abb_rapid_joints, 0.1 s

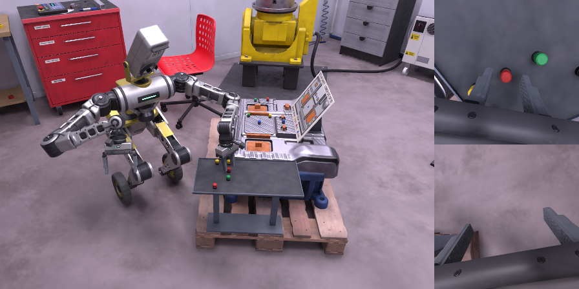R joints 63 64 -52 135 63 -109 89, 388 -283 613, 39 -23 -89, -50 -87 0, 110. L joints 75 35 -75 84 71 -90 58, 535 186 515, 13 2 -99, 19 -98 1, 43. Torso joints 14. Base. Camera 1522 -571 1505, -67 47 -57, 58 82 -1
T_ROB_R: MoveAbsJ [62.9,63.8,-52.0,135.4,62.9,-109.3,88.7], vmax, fine, tool0;
T_ROB_R: g_MoveTo 110.0;
T_ROB_L: MoveAbsJ [74.6,35.3,-75.3,84.2,70.6,-89.8,57.6], vmax, fine, tool0;
T_ROB_L: g_MoveTo 42.6;
Set_torso [14.1];
Set_base [0.0,0.0,0.0];

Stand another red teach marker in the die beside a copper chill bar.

T_ROB_L: MoveAbsJ [73.2,35.2,-75.6,83.8,69.6,-88.3,57.5], vmax, fine, tool0;
